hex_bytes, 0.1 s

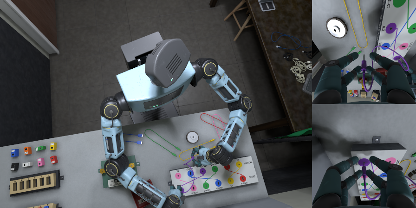R 129 1127 -221, 28 96 7, -16 -3 99, 23, tips 19 -19 131, 19 20 131, -19 11 131, -19 -10 131. L 223 1045 -27, -30 95 -5, 16 0 -99, 24, tips 19 20 131, 19 -20 131, -19 -12 130, -19 12 130. Base. Camera 1209, 0 97 25, 100 0 0

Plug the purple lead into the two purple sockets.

807805811800800800CB4800800800800800800800800800800800800800800800800800800C88800800800800800800800800800800800800800800800
